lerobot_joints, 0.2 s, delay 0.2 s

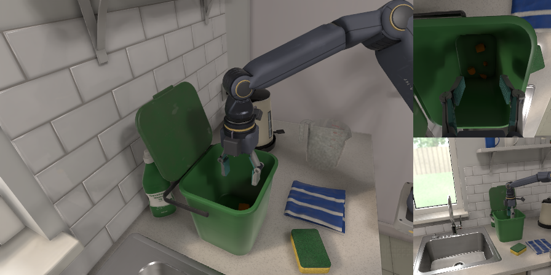R joints 6 37 56 87 -32 73 -45, 500 233 1087, 1 0 -100, -98 -18 -1, 65. Camera 259 586 1477, 58 -61 -54, -76 -64 -10
{"j1.pos": 5.7, "j2.pos": 37.0, "j3.pos": 56.5, "j4.pos": 86.9, "j5.pos": -31.8, "j6.pos": 72.8, "j7.pos": -45.4, "grip.pos": 68}

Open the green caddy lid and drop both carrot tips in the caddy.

{"j1.pos": 6.5, "j2.pos": 33.4, "j3.pos": 57.9, "j4.pos": 86.6, "j5.pos": -30.0, "j6.pos": 75.0, "j7.pos": -45.6, "grip.pos": 68}
